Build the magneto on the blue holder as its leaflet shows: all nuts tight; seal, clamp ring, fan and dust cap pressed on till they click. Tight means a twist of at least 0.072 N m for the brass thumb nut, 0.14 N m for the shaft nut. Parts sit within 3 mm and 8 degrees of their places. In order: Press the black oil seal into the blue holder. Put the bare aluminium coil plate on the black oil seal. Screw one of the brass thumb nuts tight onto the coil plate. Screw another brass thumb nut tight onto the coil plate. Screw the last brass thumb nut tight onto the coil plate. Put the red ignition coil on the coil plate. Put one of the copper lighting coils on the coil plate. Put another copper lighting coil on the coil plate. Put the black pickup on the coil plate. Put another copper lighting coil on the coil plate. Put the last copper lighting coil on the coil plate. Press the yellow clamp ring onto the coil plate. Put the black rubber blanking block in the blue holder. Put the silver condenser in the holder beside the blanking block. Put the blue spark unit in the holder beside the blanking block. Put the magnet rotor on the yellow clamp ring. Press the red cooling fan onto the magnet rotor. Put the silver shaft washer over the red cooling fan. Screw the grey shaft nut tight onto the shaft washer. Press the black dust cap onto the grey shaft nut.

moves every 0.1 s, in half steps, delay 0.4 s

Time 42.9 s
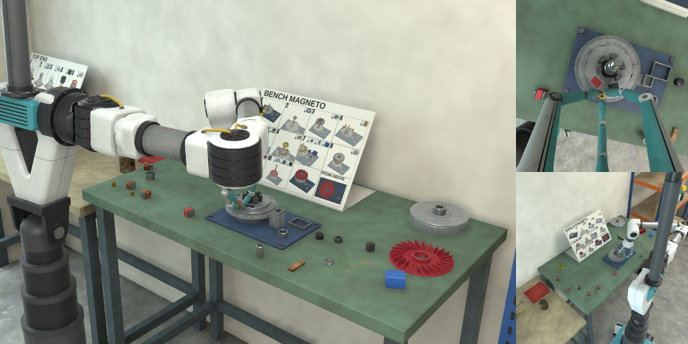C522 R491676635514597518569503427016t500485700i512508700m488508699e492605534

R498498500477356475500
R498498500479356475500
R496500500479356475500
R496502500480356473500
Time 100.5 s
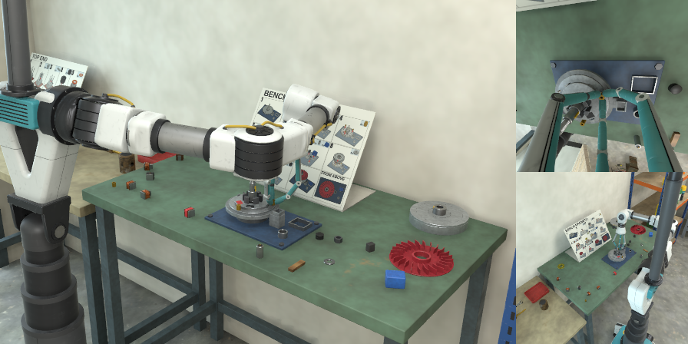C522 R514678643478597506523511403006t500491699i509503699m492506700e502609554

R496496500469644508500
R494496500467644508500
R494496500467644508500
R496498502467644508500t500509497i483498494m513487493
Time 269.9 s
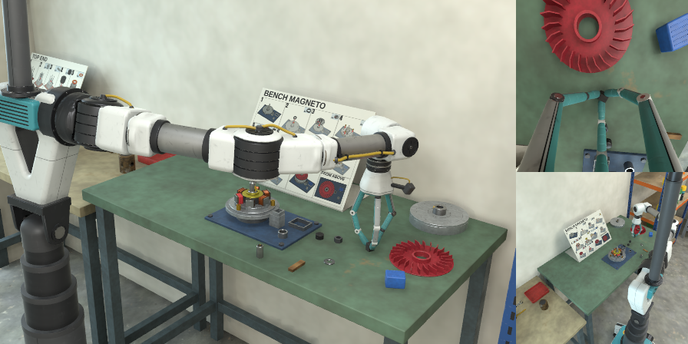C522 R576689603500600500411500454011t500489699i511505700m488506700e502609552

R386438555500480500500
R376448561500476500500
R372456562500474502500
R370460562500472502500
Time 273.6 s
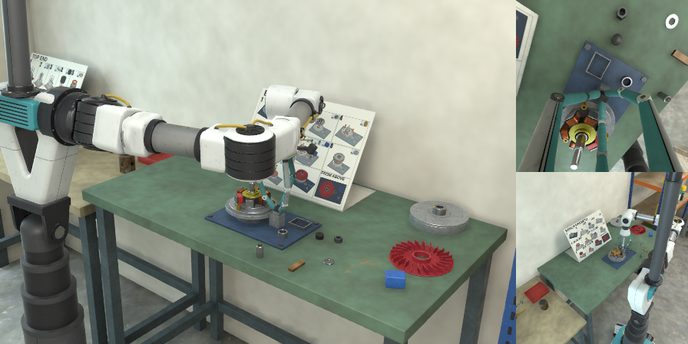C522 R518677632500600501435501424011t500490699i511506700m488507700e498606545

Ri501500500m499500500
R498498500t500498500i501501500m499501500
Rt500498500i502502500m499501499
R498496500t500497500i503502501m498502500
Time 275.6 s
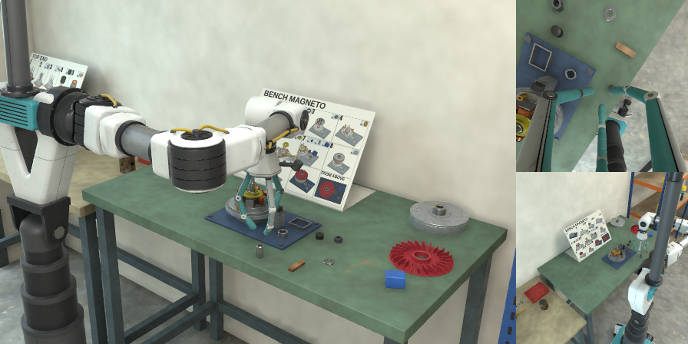C522 R507677598501600500435501424035t500476700i521512700m479512699e476599516

hold
R498508500t500506500i496497500m504498500
R498520498
R498528498t500506500i496497500m504498500
R498526500t500506500i495498500m504498500
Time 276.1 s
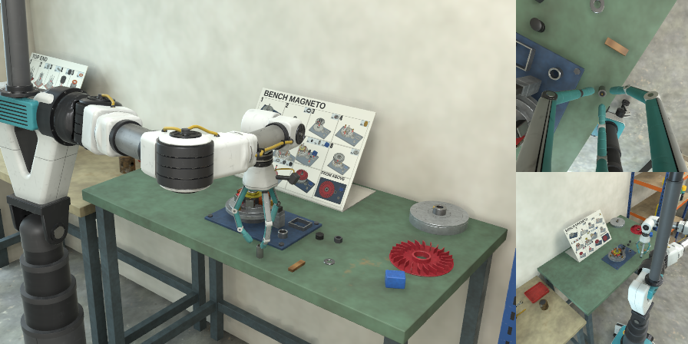C522 R505682594500600500435500424035t500476700i521512700m479512699e470598512

R498516500t500506500i495498500m504498500
Rt500506500i495498500m504498500
R498500500t500506500i496497500m504498500
Rt500501500i500499500m500499500
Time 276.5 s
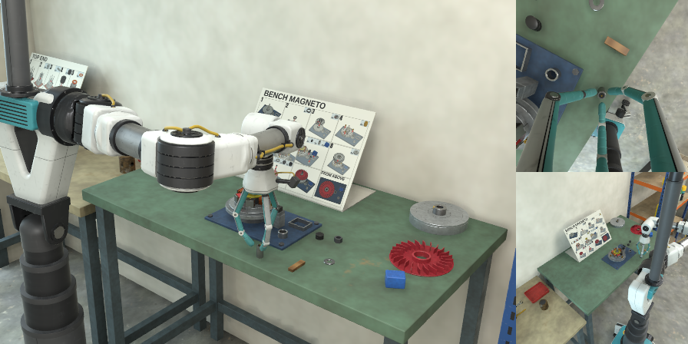C522 R505685593500600500435500424025t500482700i517509700m483510699e471598513

Rt500505498i494496498m506496498
Rt500510496i488493495m512493495
Rt500513494i483491493m516491493
Rt500512495
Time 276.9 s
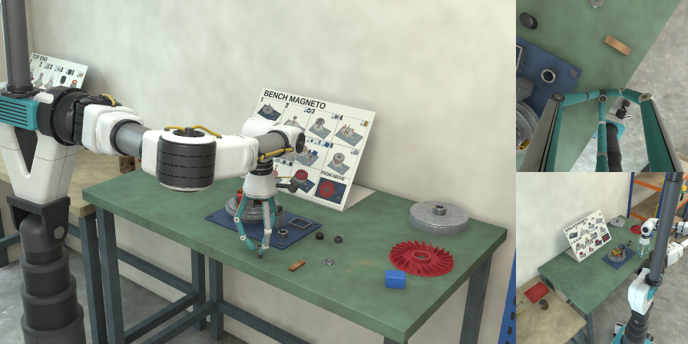C522 R506687593500600500435500424015t500488700i513508700m487508700e471598513

hold
Rt500510497m516491494
R502484506
R507460516e510508507
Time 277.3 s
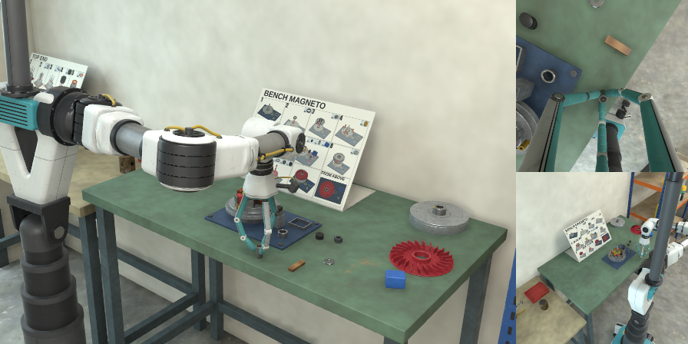C522 R506687593500600500435500424012t500490699i512507699m488508699e471598513

R522442539e532512526
R542438569e561520550
R558448594
R568464608
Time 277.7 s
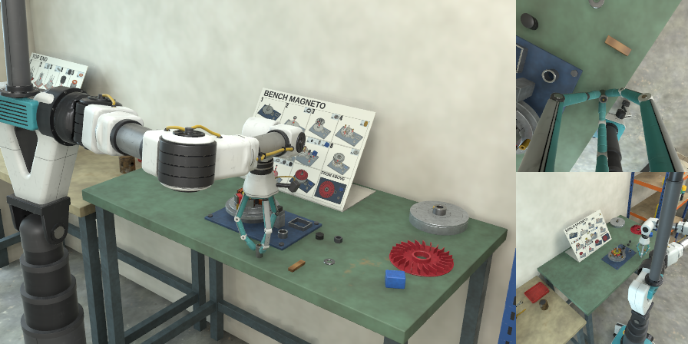C522 R506685594500600500435500424012t500490699i512507699m488508699e472598513

R560492596
R542522569500500500500i483493493
R524534539
hold
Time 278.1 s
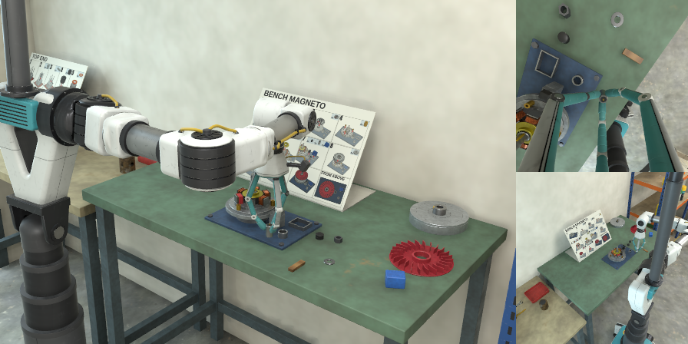C522 R515676608500600500435500424012t500490699i512507699m488508699e484601524

hold
hold
R496498500
hold
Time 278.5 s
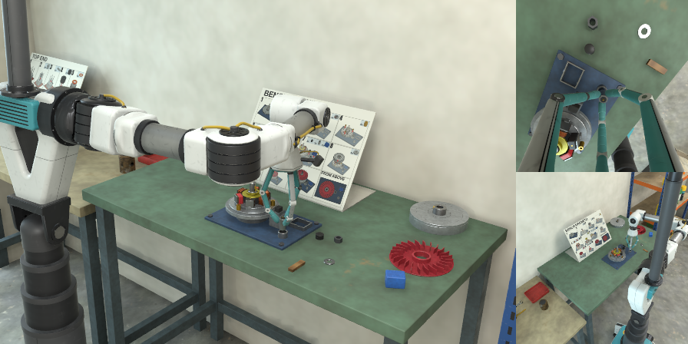C522 R521681617499600500435499424012t500490699i511507699m487507699e491603533

hold
R496500500
R494502500
hold
R496504498
R498506498t500510497m517492494
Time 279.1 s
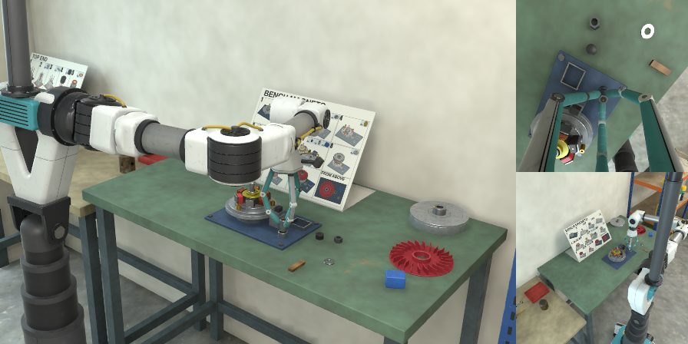C522 R521681617500600500435500424012t500490699i511507699m487507699e491603533

R498510500
R498510500
hold
R496508500
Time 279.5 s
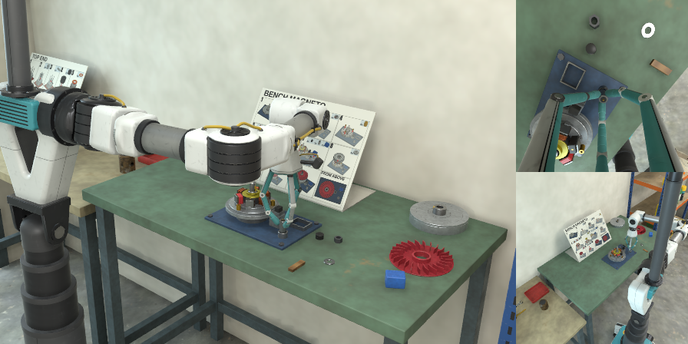C522 R521682617500600500435500424012t500490699i512507699m488507699e491603533

hold
Rt500507498i482492494
hold
R496502500
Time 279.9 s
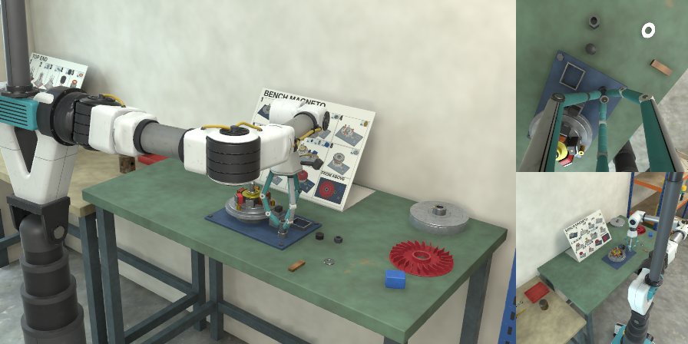C522 R521682617500600500435500424012t500492698i512508699m488508699e491603533

R496496500
R496494500
Ri481493493m517492493
R496496500
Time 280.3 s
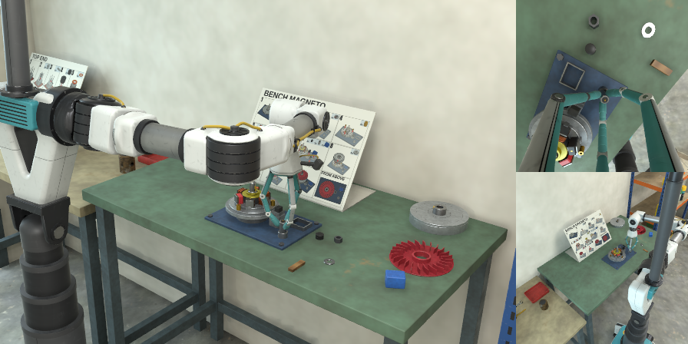C522 R521682617500600500435500424012t500491698i512508699m488508699e491603533

hold
hold
hold
R496498502
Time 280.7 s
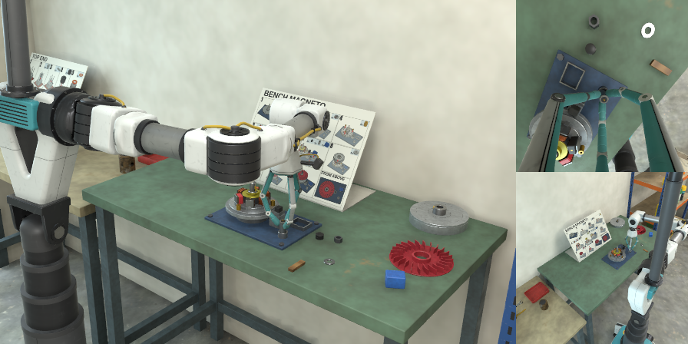C522 R521682617500600500435500424012t500491699i512508699m488508699e491603533

R496504502
R496508502
R496508502m517494494
R496508502
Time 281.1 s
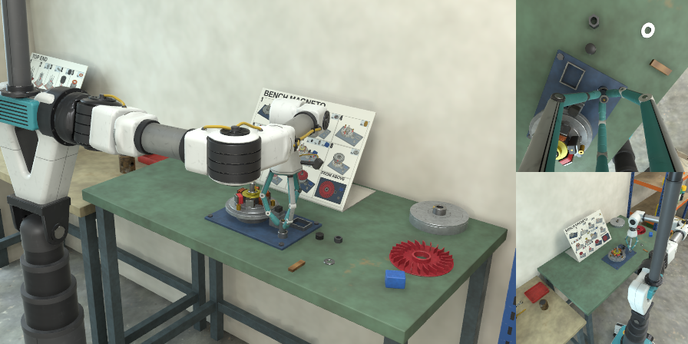C522 R521682617500600500435500424012t500491699i512508699m488508699e491603533

hold
hold
hold
R496500502
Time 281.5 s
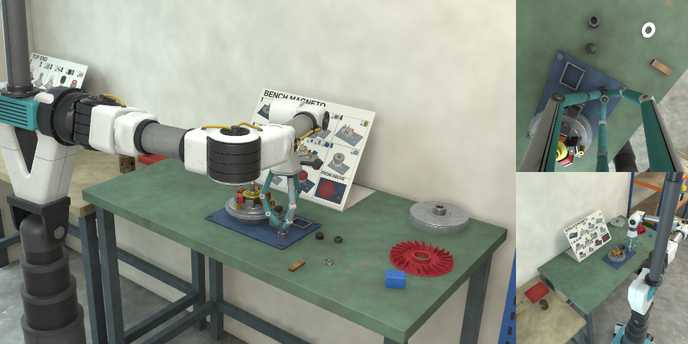C522 R521682617500600500435500424012t500491699i513509699m489508698e491603533

R496494502
R496492502
R496494500
hold
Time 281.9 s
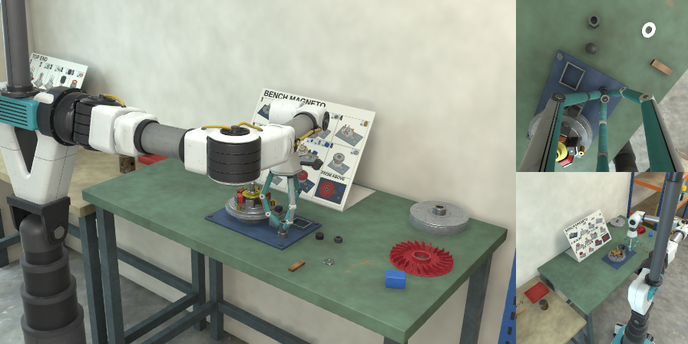C522 R521682617500600500435500424012t500491699i513509699m490509698e491603534

hold
hold
R498496504488500501500t500503499i485494495m512495496
R500496508478500501500
